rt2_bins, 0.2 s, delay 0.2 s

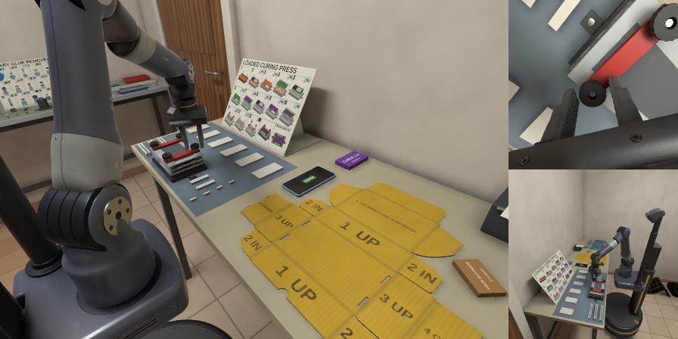R 382 284 84, 0 0 -100, -87 50 0, 37. Base. Camera 94 -477 445, 48 71 -51, 80 -59 -7

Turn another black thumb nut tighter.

0 128 129 138 128 128 204 169 128 128 128
